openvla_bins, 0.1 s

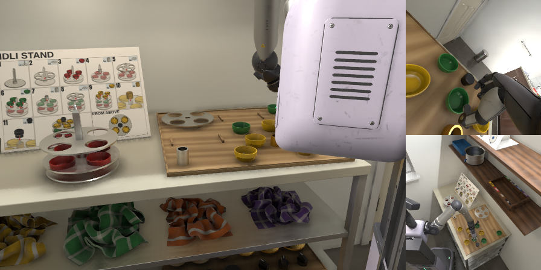R 263 -43 988, 0 94 35, 100 -2 5, 25, tips 13 13 90, 13 65 92, 5 36 62, -8 34 56. Base. Camera 384, 0 -94 -35

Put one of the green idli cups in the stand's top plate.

128 128 128 128 128 128 82 128 128 128 128 128 128 128 128 128 128 128 128 128 128 128
